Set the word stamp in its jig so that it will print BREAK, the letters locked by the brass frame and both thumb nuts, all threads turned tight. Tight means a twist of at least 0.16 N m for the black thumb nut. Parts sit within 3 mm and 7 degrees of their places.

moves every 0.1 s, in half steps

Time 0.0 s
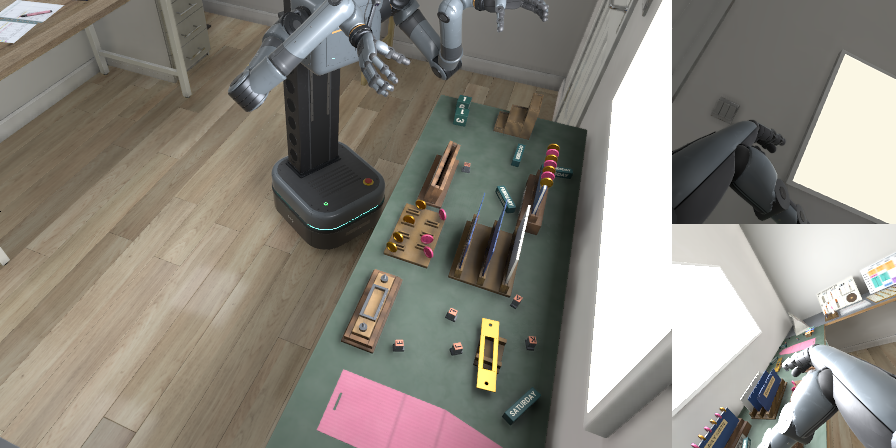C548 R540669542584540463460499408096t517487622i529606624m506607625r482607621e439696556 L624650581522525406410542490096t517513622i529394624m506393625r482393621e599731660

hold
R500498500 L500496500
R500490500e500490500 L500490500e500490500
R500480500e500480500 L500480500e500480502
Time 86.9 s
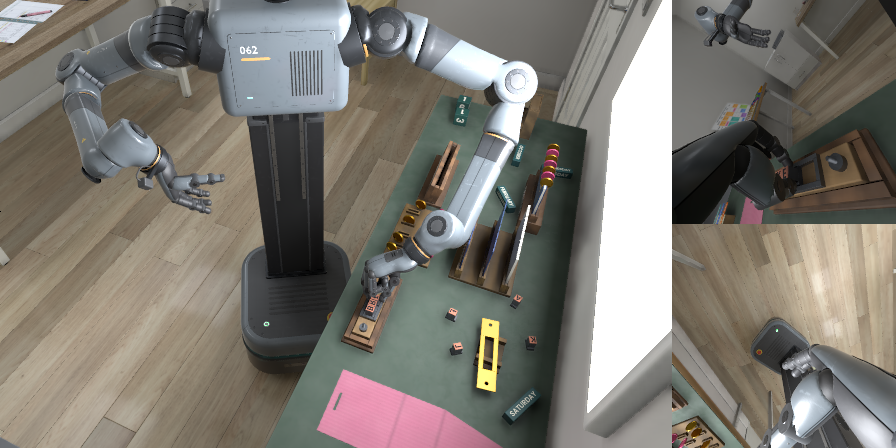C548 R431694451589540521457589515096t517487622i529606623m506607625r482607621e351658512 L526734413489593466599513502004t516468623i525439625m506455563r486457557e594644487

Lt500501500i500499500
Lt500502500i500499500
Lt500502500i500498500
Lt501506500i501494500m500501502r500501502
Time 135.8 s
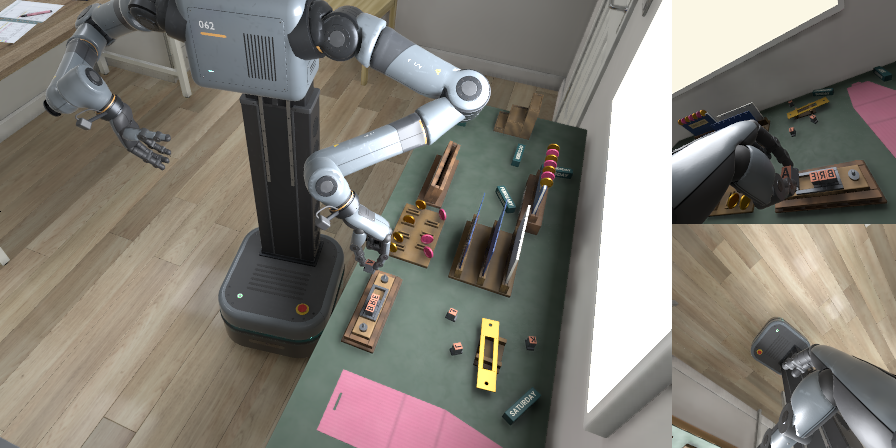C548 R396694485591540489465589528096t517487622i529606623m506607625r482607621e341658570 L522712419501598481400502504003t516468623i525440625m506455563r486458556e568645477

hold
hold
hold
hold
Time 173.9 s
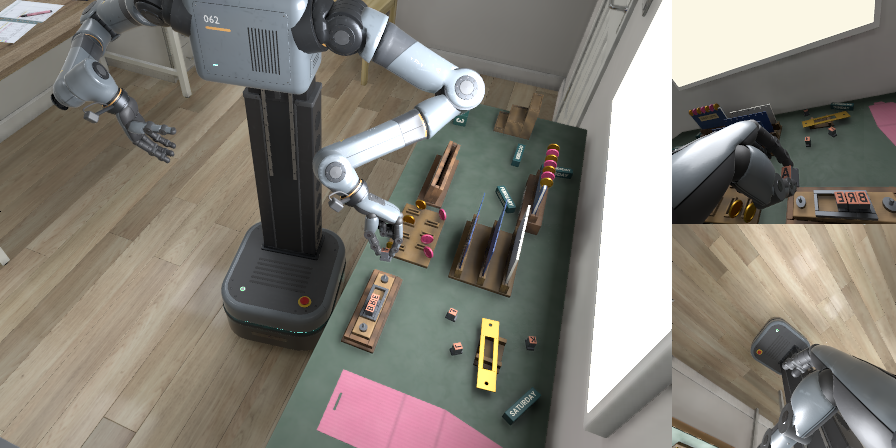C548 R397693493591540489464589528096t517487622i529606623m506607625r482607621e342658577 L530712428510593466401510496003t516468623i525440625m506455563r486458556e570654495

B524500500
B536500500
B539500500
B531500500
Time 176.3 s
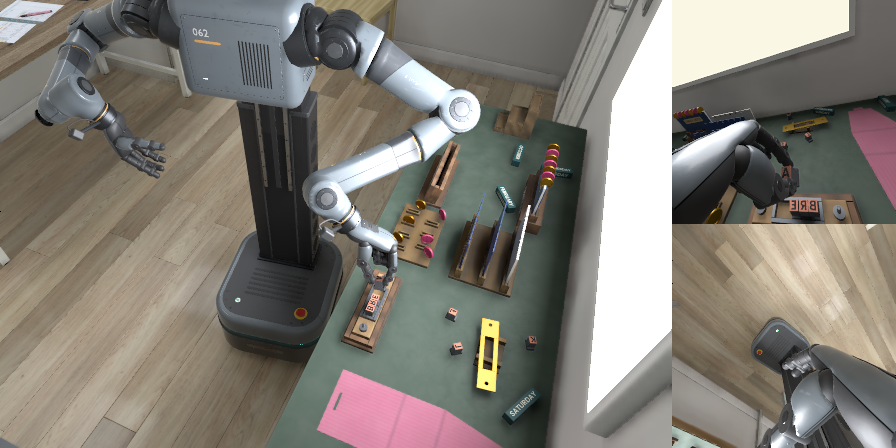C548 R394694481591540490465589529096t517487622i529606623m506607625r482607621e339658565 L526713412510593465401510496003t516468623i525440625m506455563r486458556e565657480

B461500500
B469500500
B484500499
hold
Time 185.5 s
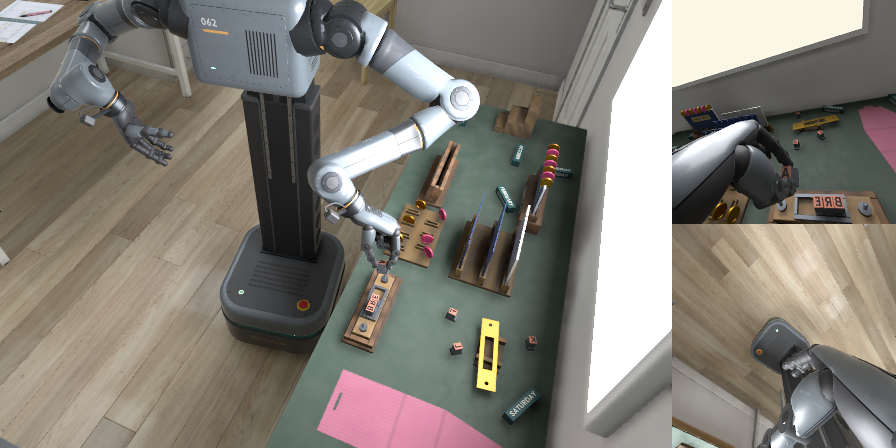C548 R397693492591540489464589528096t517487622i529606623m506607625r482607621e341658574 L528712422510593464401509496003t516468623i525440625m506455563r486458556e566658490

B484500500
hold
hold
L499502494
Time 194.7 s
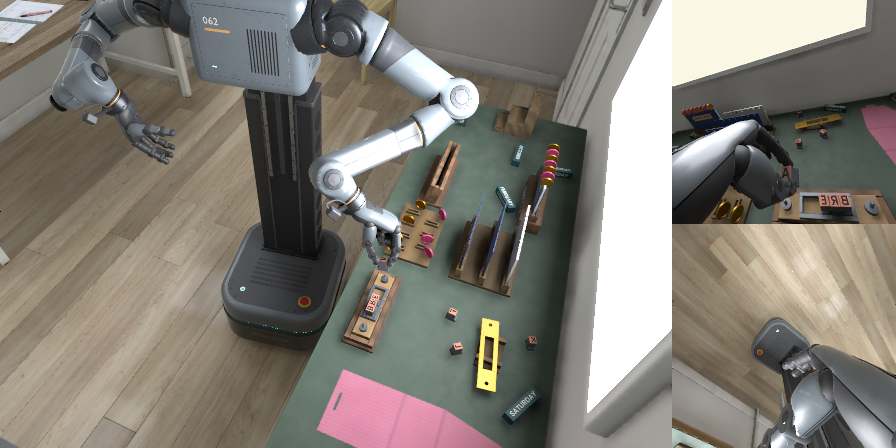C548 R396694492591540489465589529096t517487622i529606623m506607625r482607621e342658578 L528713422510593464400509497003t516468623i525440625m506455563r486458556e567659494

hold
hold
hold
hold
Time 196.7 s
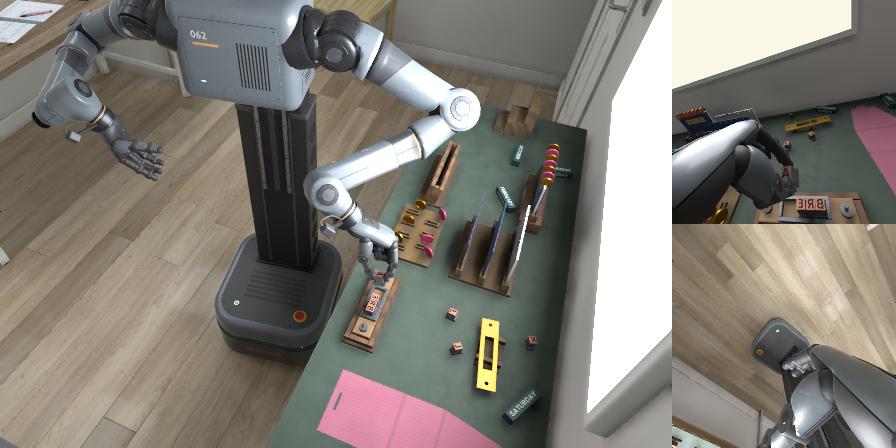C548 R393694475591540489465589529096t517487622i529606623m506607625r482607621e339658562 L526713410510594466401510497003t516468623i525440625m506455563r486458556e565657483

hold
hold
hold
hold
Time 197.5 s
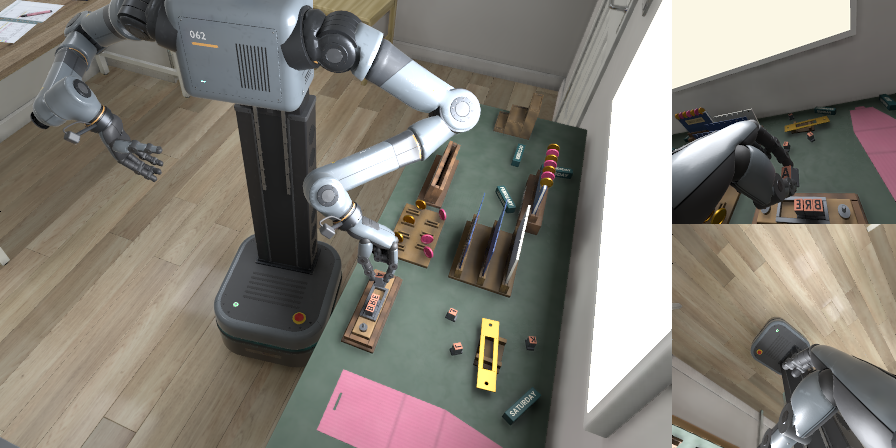C548 R393694476591540489465589528096t517487622i529606623m506607625r482607621e338658560 L526712411510593465401510497003t516468623i525440625m506455563r486458556e565657481

hold
hold
L497500486
L495498479
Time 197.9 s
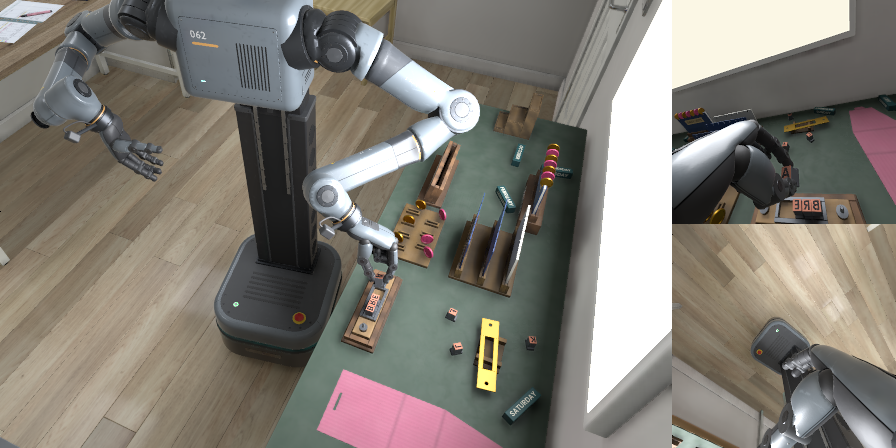C548 R393694476591540489465589529096t517487622i529606623m506607625r482607621e338658560 L525712410510593465401510497003t516468623i525440625m506455563r486458556e565658480

L494498475
L495502477498500500500
L497502486
L499502496498500500500
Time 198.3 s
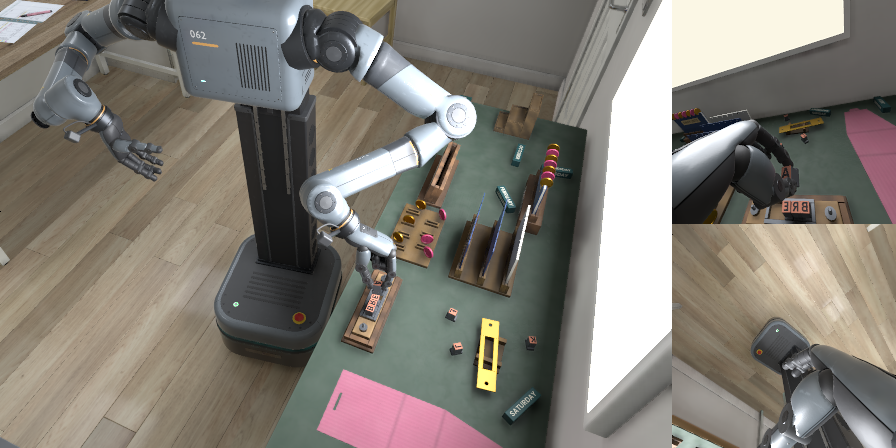C548 R393694476591540489465589529096t517487622i529606623m506607625r482607621e338658560 L525712406510593465401509497003t516468623i525440625m506455563r486458556e563660477

hold
hold
L500498500 B499500500
B490500500
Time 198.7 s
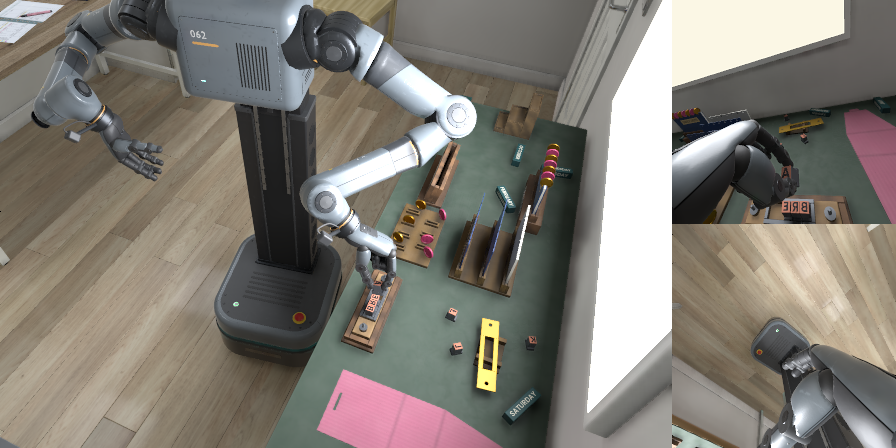C548 R393694476591540489465589529096t517487622i529606623m506607625r482607621e338658561 L525712406510593464400509497003t516468623i525440625m506455563r486458556e563660478

B475500500
B464500500
B461500500
B469500500
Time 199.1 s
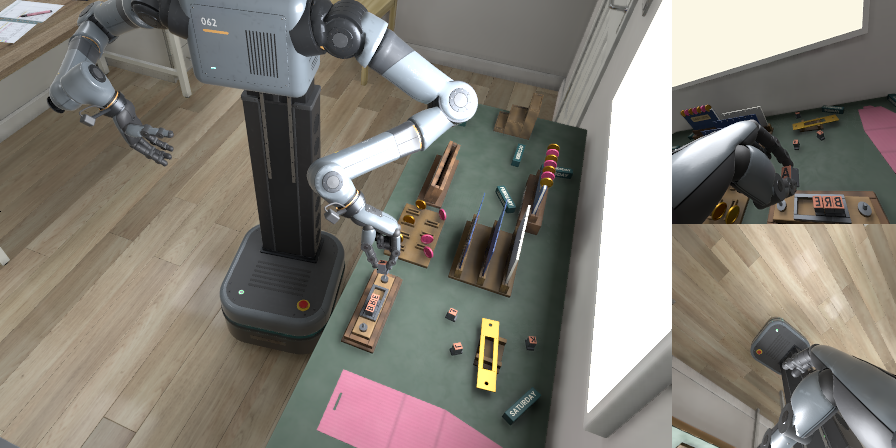C548 R397693492591540489464589528096t517487622i529606623m506607625r482607621e341658574 L528712422510593464400509496003t516468623i525440625m506455563r486458556e566660491

L499502496 B485500500
hold
hold
hold
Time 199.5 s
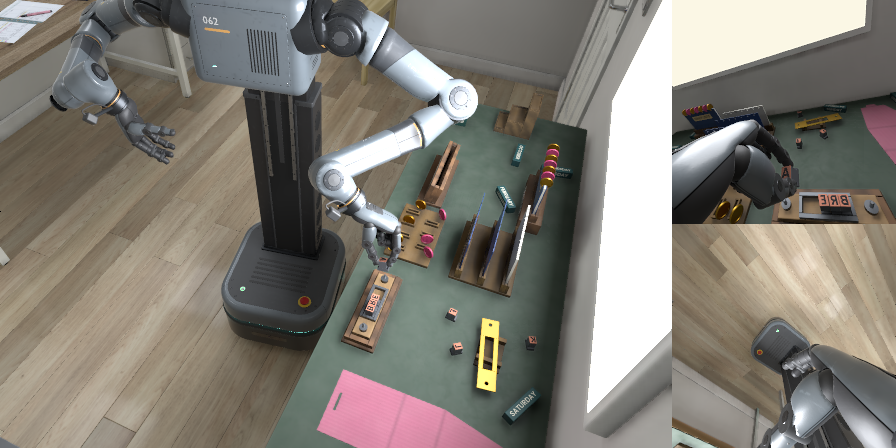C548 R396694492591540489465589529096t517487622i529606623m506607625r482607621e342658578 L528713421510593465401509497003t516468623i525440625m506455563r486458556e567660495

hold
hold
hold
hold
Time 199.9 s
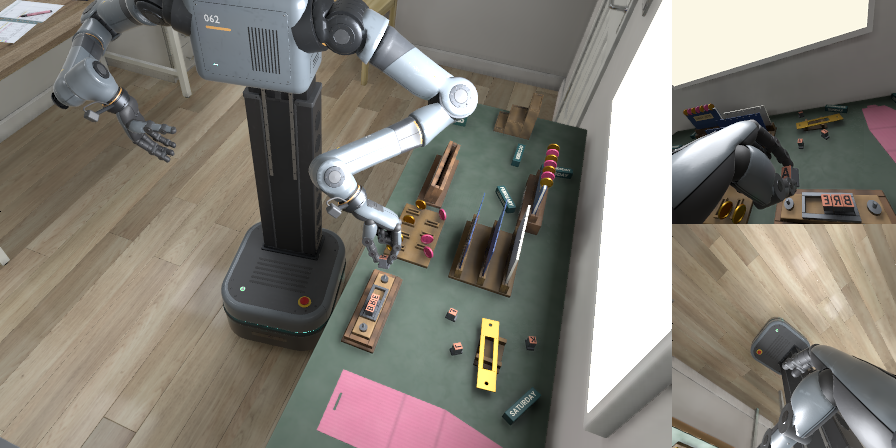C548 R397694493591540489465589528096t517487622i529606623m506607625r482607621e342658578 L529712423510593464400509497003t516468623i525440625m506455563r486458556e567660495

hold
hold
L503496514
L505496523502500500500
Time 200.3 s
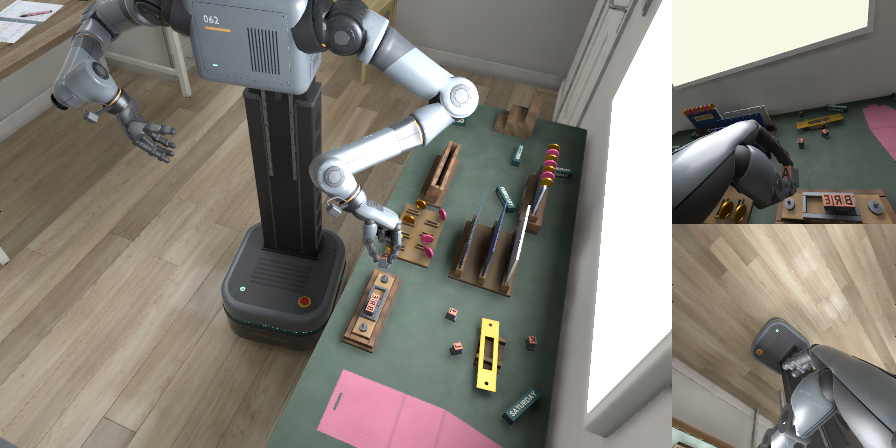C548 R397694493591540489465589528096t517487622i529606623m506607625r482607621e342658577 L529712424510593464400509497003t516468623i525440625m506455563r486458556e567660495

L506500527
L506502525
L504502516
hold
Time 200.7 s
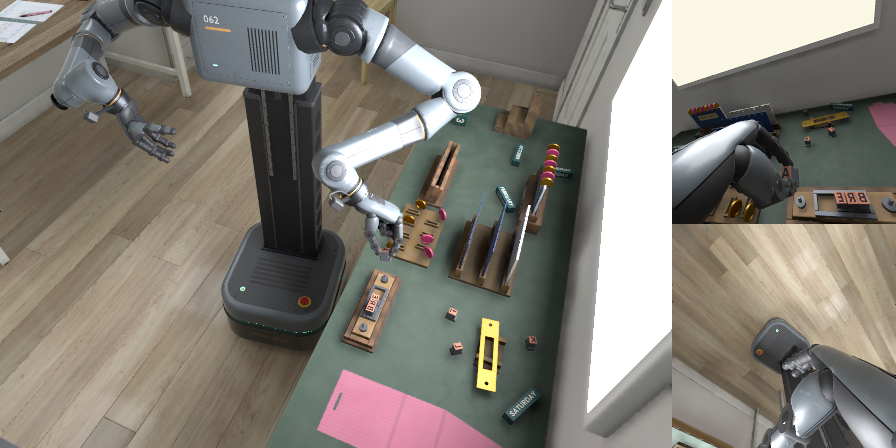C548 R397694493591540489465589528096t517487622i529606623m506607625r482607621e342658577 L530712429510593465401510497003t516468623i525440625m506455563r486458556e569658498

L500500500
hold
B501500500
B510500500
B525500500
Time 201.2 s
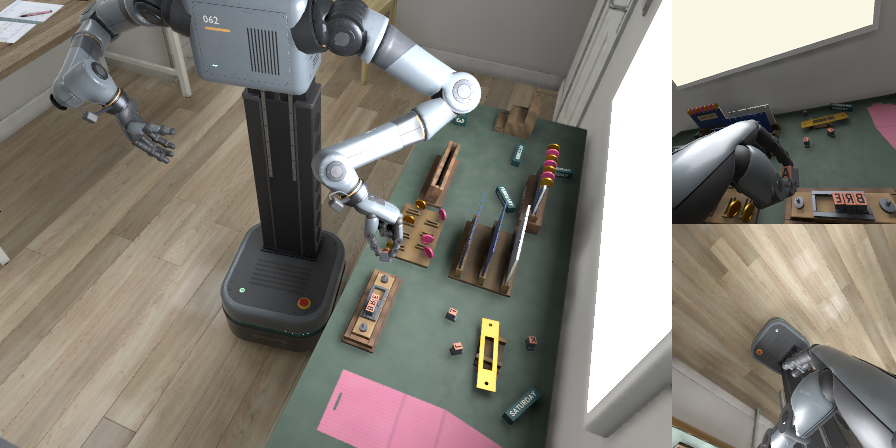C548 R396693491591540489464589528096t517487622i529606623m506607625r482607621e342658576 L529712427510593465400509497003t516468623i525440625m506455563r486458556e568658497

B537500500
B539500500
B530500500
B515500500
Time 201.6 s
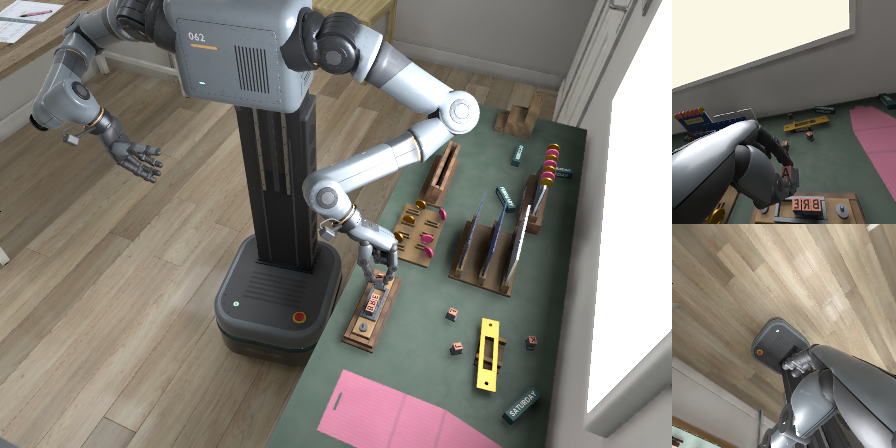C548 R392694474591540490465589529096t517487622i529606623m506607625r482607621e338658561 L525713409510593466401510497003t516468623i525440625m506455563r486458556e565658482

hold
hold
hold
hold
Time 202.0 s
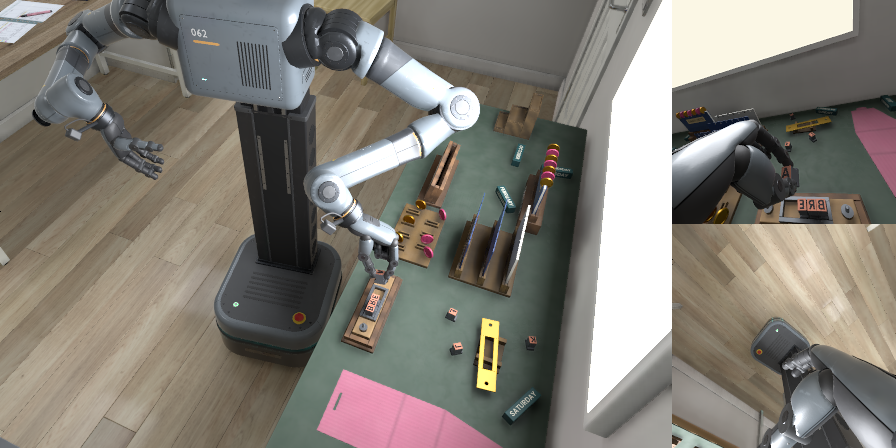C548 R393693477591540489465589528096t517487622i529606623m506607625r482607621e338658560 L526712412510593465401509497003t516468623i525440625m506455563r486458556e565658481

hold
hold
hold
L499496494
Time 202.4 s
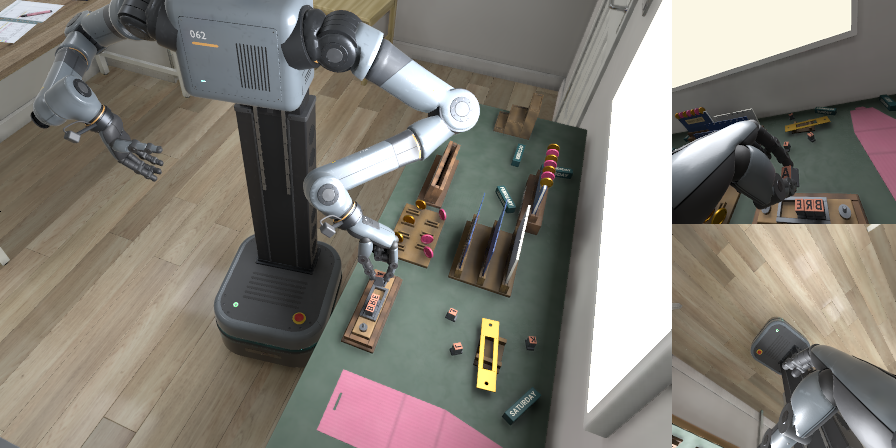C548 R393693476591540489465589528096t517487622i529606623m506607625r482607621e338658560 L526712411510593465401510497003t516468623i525440625m506455563r486458556e565658481

L496496481
L494500473
L494502475498500500500
L497502488
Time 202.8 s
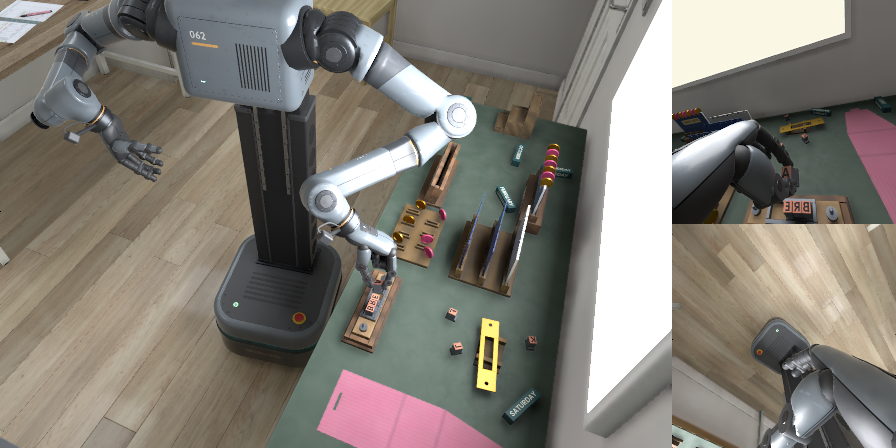C548 R393694476591540489465589529096t517487622i529606623m506607625r482607621e338658560 L525712406510593464400509497003t516468623i525440625m506455563r486458556e563660478

L500500498
hold
hold
B499500500
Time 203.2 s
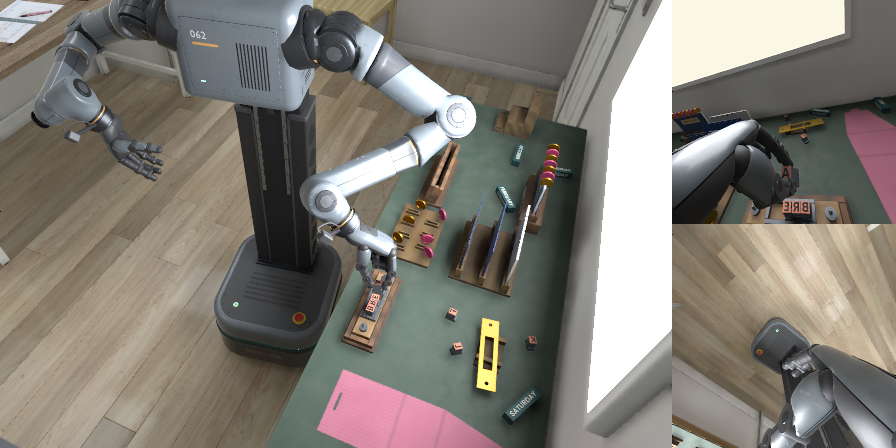C548 R393694476591540489465589528096t517487622i529606623m506607625r482607621e338658560 L525712406510593464400509497003t516468623i525440625m506455563r486458556e563660478

B490500500
B476500500
B464500500
B461500500
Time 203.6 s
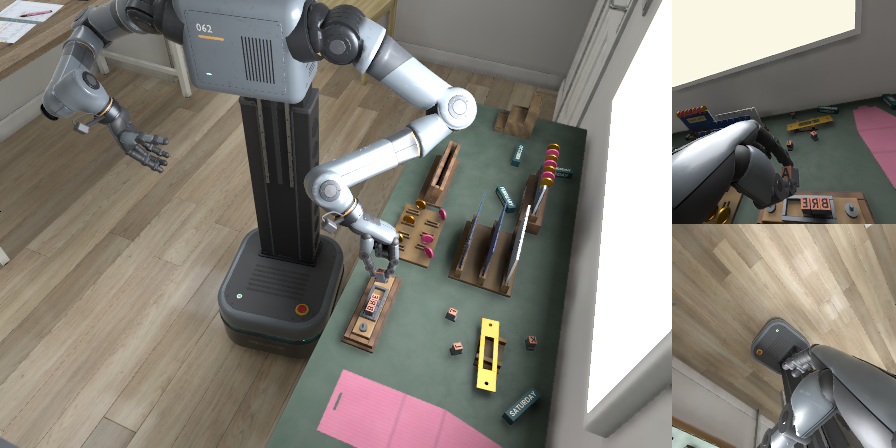C548 R395694487591540489465589529096t517487622i529606623m506607625r482607621e340658569 L527712417510593464400509497003t516468623i525440625m506455563r486458556e565660487

B469500500
B484500500
hold
Lt505484495
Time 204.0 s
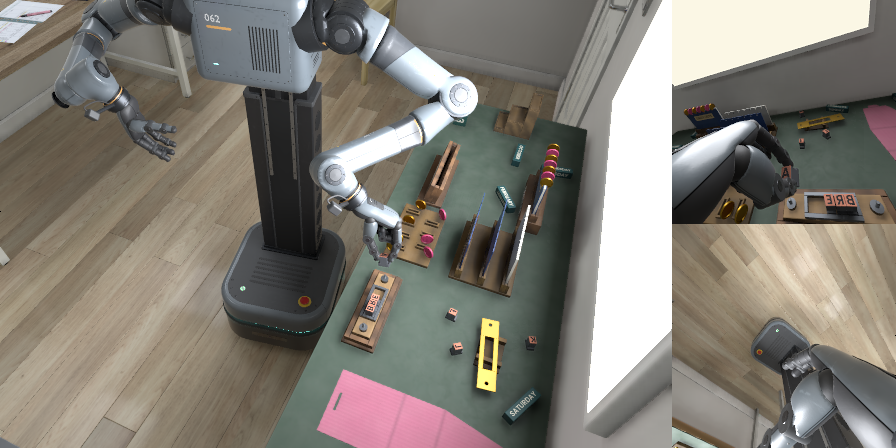C548 R397694493591540489465589528096t517487622i529606623m506607625r482607621e342658578 L529712424510593464400509497003t516468623i525440625m506455563r486458556e567660496

hold
hold
hold
hold
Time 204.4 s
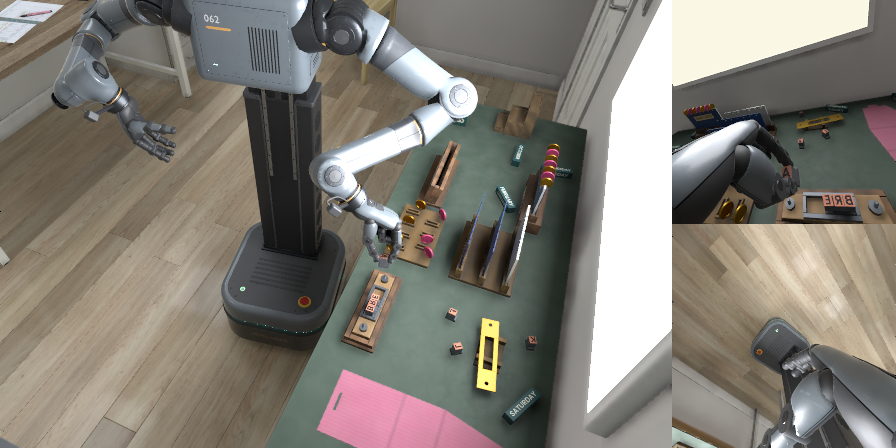C548 R397693494591540489465589528096t517487622i529606623m506607625r482607621e342658577 L529712424510593464400509497003t518468624i525440625m506455563r486458556e567660495

hold
L501500506502500500500
L504498519504500499500
L506498525
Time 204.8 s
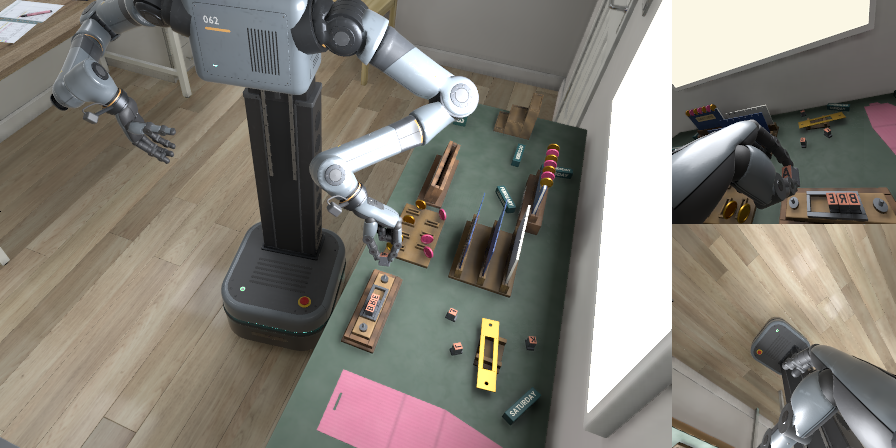C548 R397694493591540489465589529096t517487622i529606623m506607625r482607621e342658577 L529712426510593466401510497003t518468624i525440625m506455563r486458556e567660496

L506500525
L503502514
hold
hold
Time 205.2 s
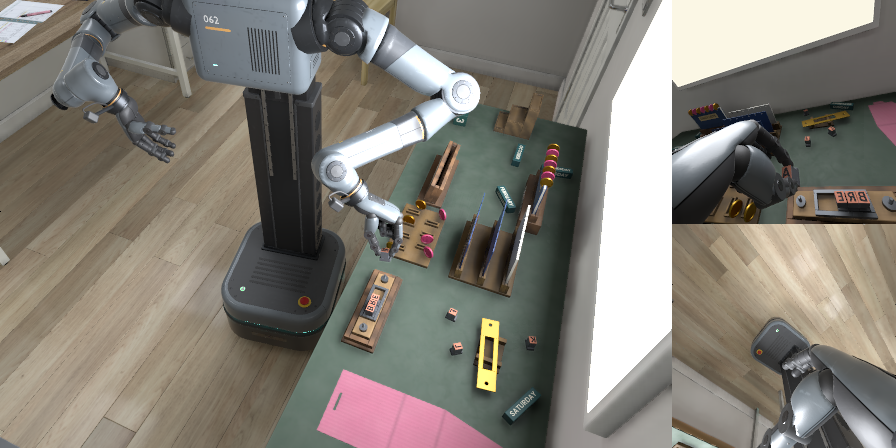C548 R397694493591540489465589529096t517487622i529606623m506607625r482607621e342658577 L530712429510593466401510497003t518468624i525440625m506455563r486458556e568659499

hold
Lt503484495 B501500500
B510500500
B525500500
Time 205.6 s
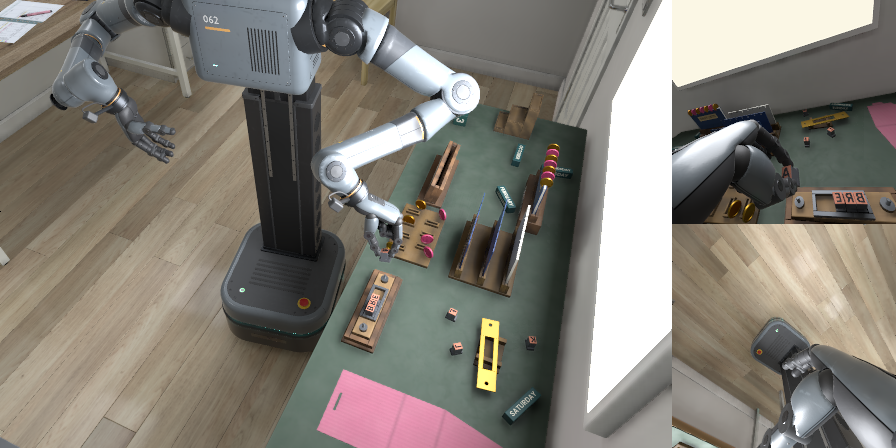C548 R396693491591540489464589528096t517487622i529606623m506607625r482607621e342658576 L529712427510593465400509497003t517468624i525440625m506455563r486458556e568659497

B537500500
B539500500
B530500500
B514500500
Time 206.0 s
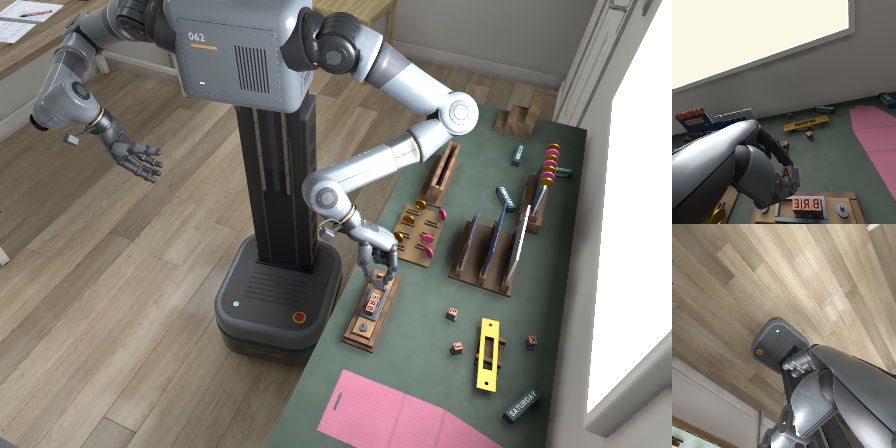C548 R392694474591540490465589529096t517487622i529606623m506607625r482607621e338658561 L525713409510594467401510497003t517468624i525440625m506455563r486458556e565659482

hold
hold
hold
hold
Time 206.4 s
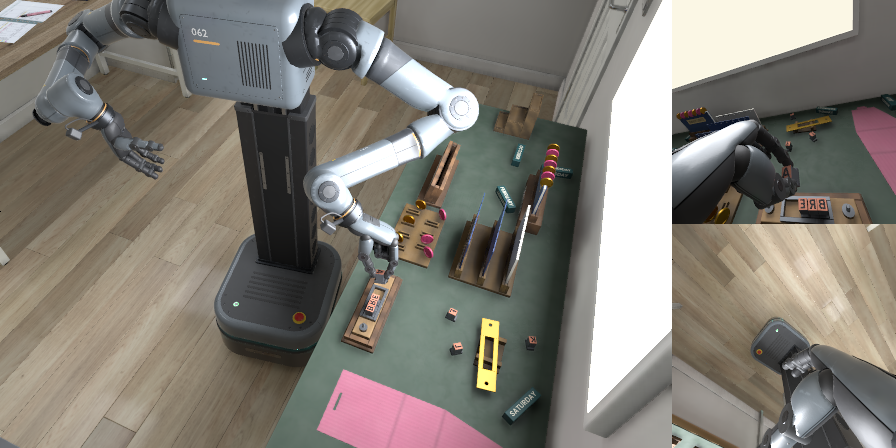C548 R393693477591540489465589528096t517487622i529606623m506607625r482607621e338658561 L526712413510593466401510497003t517468624i525440625m506455563r486458556e565659482

hold
hold
hold
hold
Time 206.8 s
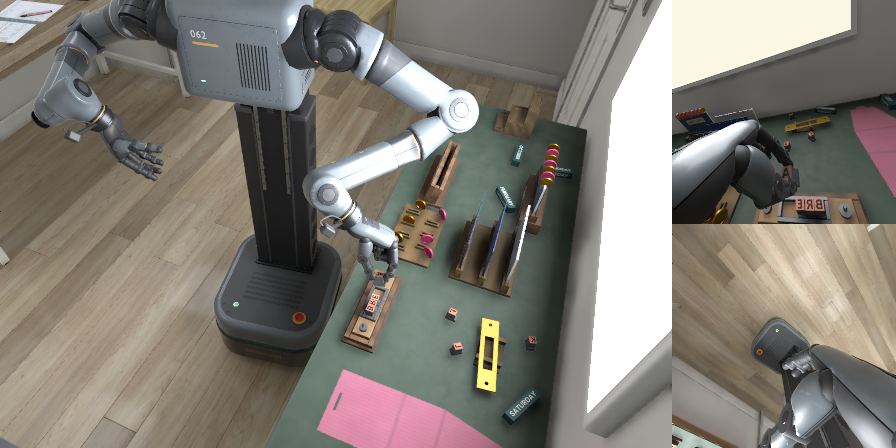C548 R393693476591540489465589528096t517487622i529606623m506607625r482607621e338658561 L526712412510593466401510497003t517468624i525440625m506455563r486458556e565659482

hold
L497500486t502484495
L495498477
L494500475498500500500
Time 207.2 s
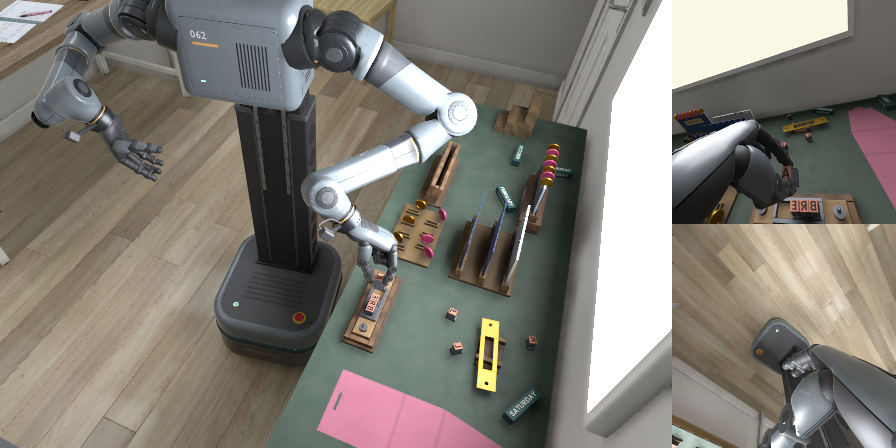C548 R393694476591540489465589529096t517487622i529606623m506607625r482607621e338658561 L525712408510593466401510497003t516468623i525440625m506455563r486458556e564660480

L495502477496500501500
L497502486
hold
hold
hold
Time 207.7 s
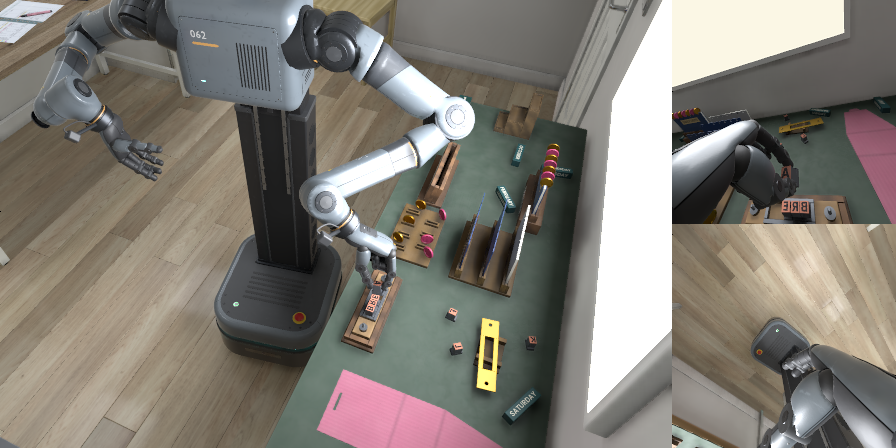C548 R393694476591540489465589529096t517487622i529606623m506607625r482607621e338658561 L525712406510593464400509497003t516468623i525440625m506455563r486458556e562661478

B496500500
B483500500
L500498502 B469500500
B461500500
